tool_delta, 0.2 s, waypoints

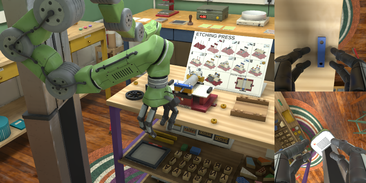R 46 518 809, 0 100 0, -81 0 -59, 48, tips 18 -32 146, 18 32 147, -18 32 146, -18 -32 147. L 80 681 1740, 0 100 0, -84 0 55, 46, tips 18 31 147, 18 -31 147, -18 -31 147, -18 31 147. Base. Camera 715, -2 43 90, 100 4 0

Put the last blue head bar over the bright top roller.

R500500500500500500501t500499500i500500500m500500500r500500500 L499500501500500500501t500500500i500500500m500500500r500500500 B500500500
